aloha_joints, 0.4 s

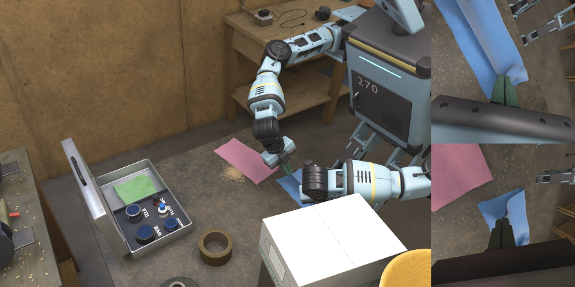R joints 112 6 -114 62 129 -72 138, 501 11 63, -38 25 -89, -92 0 39, 2. L joints 97 29 -85 70 -76 99 -84, 493 174 62, -50 -15 -85, -73 61 32, 1. Torso joints 437. Base. Camera 1155 638 930, -38 -66 -65, -87 50 0
[1.689, 0.499, -1.487, 1.219, -1.322, 1.724, -1.463, 0.01, 1.960, 0.102, -1.983, 1.086, 2.257, -1.257, 2.403, 0.02, 0.437, 0.000, 0.000, 0.000]

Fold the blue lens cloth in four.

[1.689, 0.494, -1.488, 1.208, -1.326, 1.723, -1.469, 0.02, 1.949, 0.096, -1.978, 1.060, 2.263, -1.269, 2.387, 0.03, 0.437, 0.000, 0.000, 0.000]
